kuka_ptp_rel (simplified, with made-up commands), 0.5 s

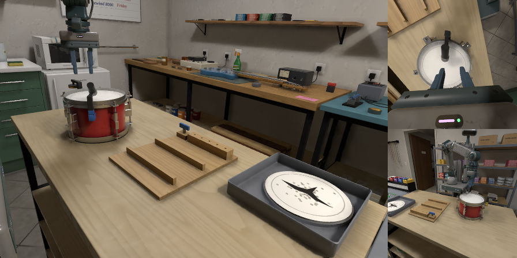R joints -8 37 56 91 -32 69 -7, 436 375 243, 0 0 -100, -97 23 0, 36. Torso joints 572. Base. Camera 198 -491 381, 60 70 -37, 77 -63 6

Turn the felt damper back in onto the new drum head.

PTP_REL {A1 -18.38, A2 15.74, A3 -3.22, A4 -26.06, A5 -7.80, A6 9.91, A7 -14.88}
